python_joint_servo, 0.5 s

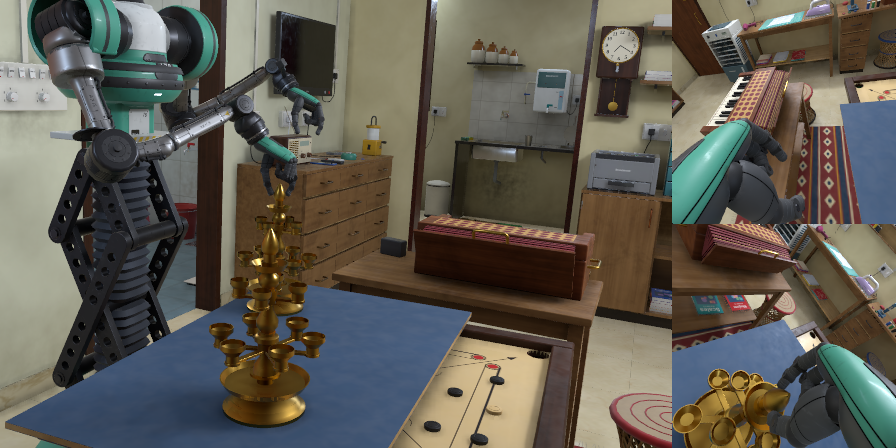R joints 24 10 -57 111 7 -83 34, 368 95 333, 0 1 -100, 88 48 0, 15, tips 15 26 124, 18 68 126, 7 45 63, -10 43 56, -22 42 51. L joints -33 28 62 132 67 -83 17, 279 462 461, 16 -33 -93, -91 -42 0, 28, tips 15 -17 124, 15 -76 126, 7 -43 74, -10 -40 66, -22 -39 60. Torso joints 436. Base. Camera 1073 -1378 581, -34 92 -20, 93 36 6
right.servo_j([0.424, 0.178, -1.003, 1.932, 0.117, -1.443, 0.602])
right.gripper.move(0.015)
right.move_thumb(0.015, 0.026, 0.124)
right.move_index(0.018, 0.068, 0.126)
right.move_middle(0.007, 0.045, 0.063)
right.move_ring(-0.010, 0.043, 0.056)
right.move_little(-0.022, 0.042, 0.051)
left.servo_j([-0.585, 0.494, 1.079, 2.302, 1.165, -1.452, 0.297])
left.gripper.move(0.028)
left.move_thumb(0.015, -0.017, 0.124)
left.move_index(0.015, -0.076, 0.126)
left.move_middle(0.007, -0.043, 0.074)
left.move_ring(-0.010, -0.040, 0.066)
left.move_little(-0.022, -0.039, 0.060)
torso.move(0.436)
base.move(0.000, 0.000, 0.000)

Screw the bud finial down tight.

right.servo_j([0.473, 0.299, -0.972, 2.204, 0.229, -1.633, 0.650])
right.gripper.move(0.040)
right.move_thumb(0.015, 0.009, 0.124)
right.move_index(0.016, 0.085, 0.125)
right.move_middle(0.007, 0.044, 0.070)
right.move_ring(-0.010, 0.040, 0.062)
right.move_little(-0.021, 0.040, 0.056)
left.servo_j([-0.586, 0.492, 1.080, 2.306, 1.164, -1.452, 0.298])
left.gripper.move(0.029)
left.move_index(0.015, -0.076, 0.125)
left.move_middle(0.007, -0.044, 0.073)
left.move_little(-0.021, -0.039, 0.059)
